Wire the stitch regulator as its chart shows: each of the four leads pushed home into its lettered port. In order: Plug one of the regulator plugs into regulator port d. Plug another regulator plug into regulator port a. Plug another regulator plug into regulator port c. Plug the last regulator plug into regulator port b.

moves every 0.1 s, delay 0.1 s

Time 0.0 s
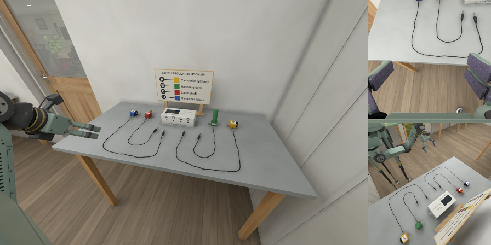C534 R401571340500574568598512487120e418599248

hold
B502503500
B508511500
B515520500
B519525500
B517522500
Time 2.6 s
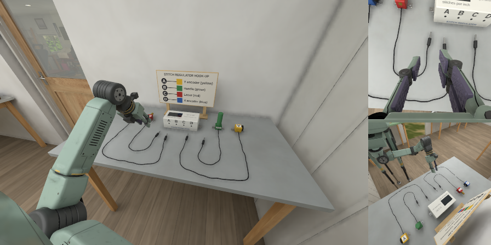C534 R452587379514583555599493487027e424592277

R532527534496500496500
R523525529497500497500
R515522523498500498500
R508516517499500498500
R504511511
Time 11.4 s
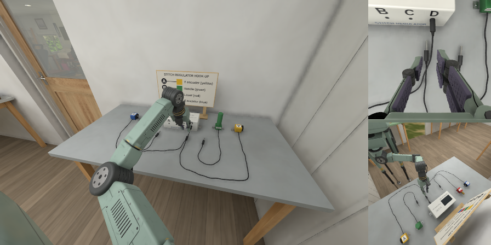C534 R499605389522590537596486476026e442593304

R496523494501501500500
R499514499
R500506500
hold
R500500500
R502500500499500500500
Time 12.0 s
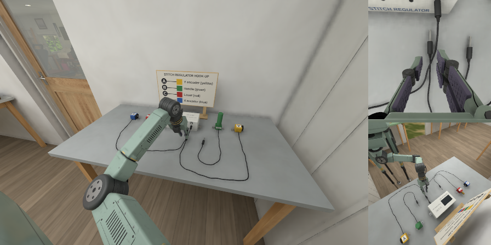C534 R497613386523590538596486474026e438600297

R512500504498500500500
R524501508497500501500
R530502510497500501500
R528503509497500501500
R519509505497500501500
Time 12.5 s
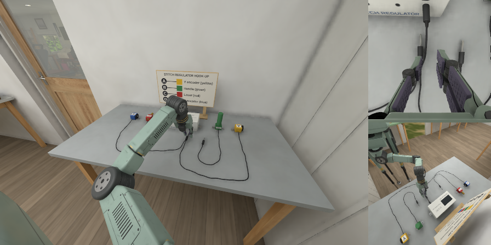C534 R506613389522591534596486475026e443598304

R511515501497500501500
R503516500498500500500
R497512500
R491507501
R488503503
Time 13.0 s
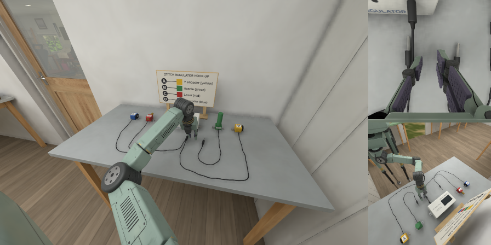C534 R511619390521593530596486475026e446599307

R485501504
R483500505
R483500504
R485501503
R491506501
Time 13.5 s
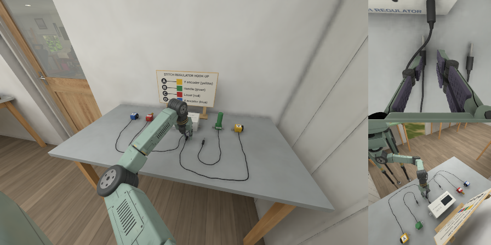C534 R503620392522593530596486475026e444599304

R497511500e500509498
R500512499
R501508499
hold
R500501500
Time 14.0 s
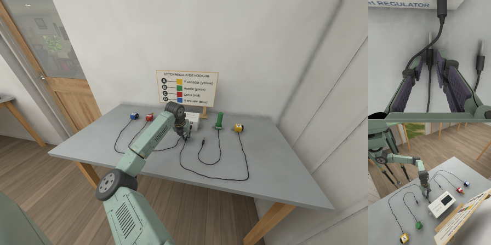C534 R501624392522593531596486475026e443602303

hold
hold
R500501500500500500474
hold
hold
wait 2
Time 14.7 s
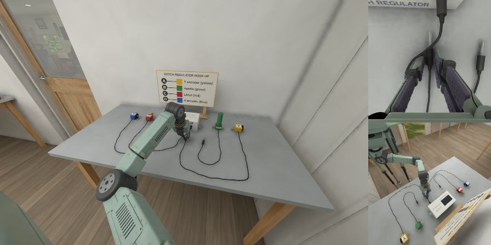C534 R501624392522593531596486475016e443602303

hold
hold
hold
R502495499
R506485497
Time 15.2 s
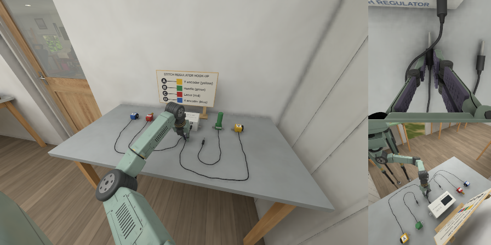C534 R501624392522593531596486475013e443602303

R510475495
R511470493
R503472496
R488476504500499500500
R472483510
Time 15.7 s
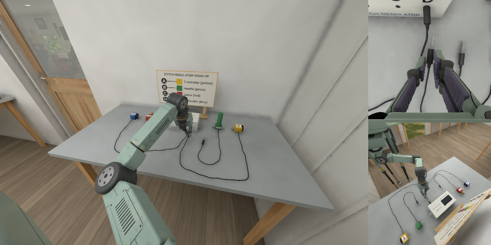C534 R502610391521593531596486476012e444594305

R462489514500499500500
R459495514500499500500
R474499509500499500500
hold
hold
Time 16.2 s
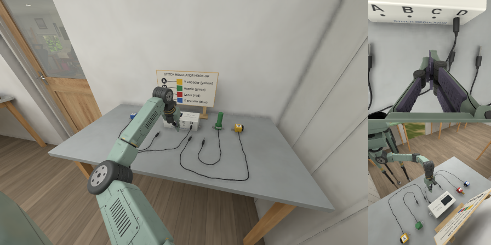C534 R488607396521593531596486477000e442591303

R513505488502505499526
R526509477504509499500
R532512475505512499500
R529512479505512499500
R518509488503508498500
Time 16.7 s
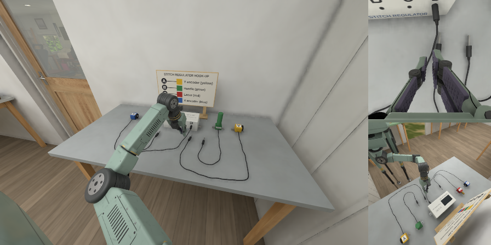C534 R498611388526591533592486464014e439596300

R507503496
hold
R500500500
R502500501
R512501509498500501500
R523503517496501502500
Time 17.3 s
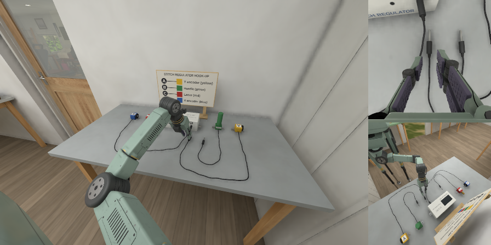C534 R502612386529590533590486460026e440599300

R521510513495501503500
R510516504495501503500
R501516499
R499512499
R496508501
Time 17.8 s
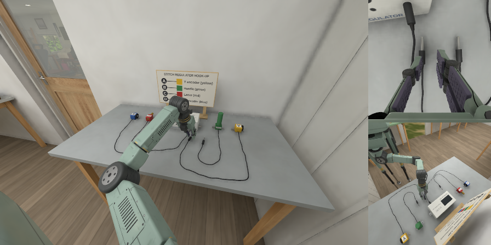C534 R508618390526593526590486460026e445598306

R493504503
R492501504
R493501503
R496506501
R499511499
